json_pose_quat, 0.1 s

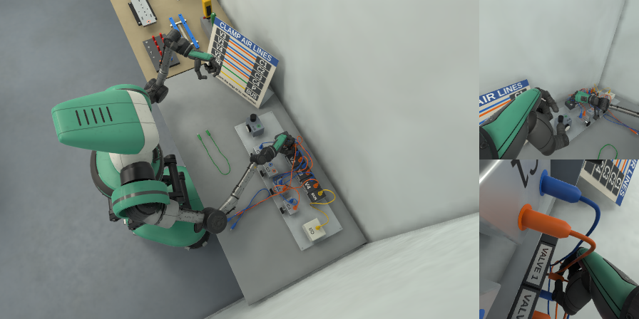R 732 -48 92, 89 -28 -36, 33 94 10, 1, tips 16 34 107, 19 55 108, 7 46 63, -10 43 55, -22 42 51. L 410 257 324, 8 -70 -71, -98 9 -20, 12, tips 17 -28 106, 17 -67 108, 7 -44 74, -10 -40 66, -21 -39 59. Base. Camera 315 -551 1425, 10 35 -93, 96 -26 0
{"right": {"position": [0.732, -0.048, 0.092], "rotation": [0.565, 0.167, 0.806, -0.056], "gripper": 0.001, "thumb": [0.016, 0.034, 0.107], "index": [0.019, 0.055, 0.108], "middle": [0.007, 0.046, 0.063], "ring": [-0.010, 0.043, 0.055], "little": [-0.022, 0.042, 0.051]}, "left": {"position": [0.410, 0.257, 0.324], "rotation": [0.211, 0.595, -0.706, 0.321], "gripper": 0.012, "thumb": [0.017, -0.028, 0.106], "index": [0.017, -0.067, 0.108], "middle": [0.007, -0.044, 0.074], "ring": [-0.010, -0.040, 0.066], "little": [-0.021, -0.039, 0.059]}, "base": [0.000, 0.000, 0.000]}

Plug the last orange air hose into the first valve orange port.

{"right": {"position": [0.732, -0.048, 0.093], "gripper": 0.000, "thumb": [0.020, 0.052, 0.096], "index": [0.022, 0.039, 0.097], "middle": [0.007, 0.045, 0.062], "little": [-0.021, 0.041, 0.051]}, "left": {"position": [0.411, 0.257, 0.324], "index": [0.017, -0.066, 0.108], "ring": [-0.010, -0.040, 0.065], "little": [-0.021, -0.040, 0.060]}, "base": [0.000, 0.000, 0.001]}
